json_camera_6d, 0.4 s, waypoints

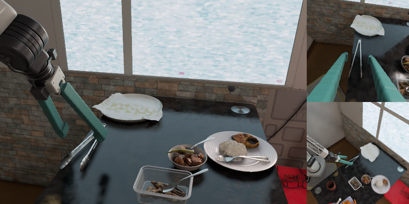R -242 101 940, 11 56 82, 98 9 -19, 112. Camera 1324, 1 -91 -41
{"arm": {"position": [-0.242, 0.101, 0.940], "rotation": [0.177, -0.826, 0.536, 0.978, 0.086, -0.191], "gripper": 0.112}}

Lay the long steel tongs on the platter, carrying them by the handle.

{"arm": {"position": [-0.237, 0.144, 0.996], "rotation": [0.191, -0.827, 0.529, 0.976, 0.102, -0.192], "gripper": 0.082}}
